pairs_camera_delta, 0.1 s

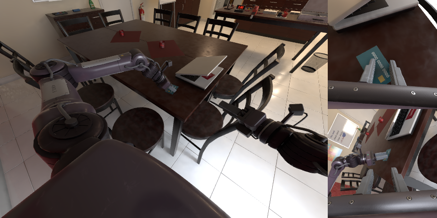R 226 -6 402, -43 -49 76, 64 42 64, 37. L 55 -129 679, 60 30 74, 38 72 -59, 29. Camera 460, 0 -63 -77

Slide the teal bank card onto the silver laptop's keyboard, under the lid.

R: position x=-9 y=-11 z=+18 rotation rx=-6.1 ry=+0.4 rz=+6.8 grip=-5 | L: position x=+21 y=+29 z=-19 rotation rx=-0.1 ry=+0.9 rz=+1.9 grip=+1
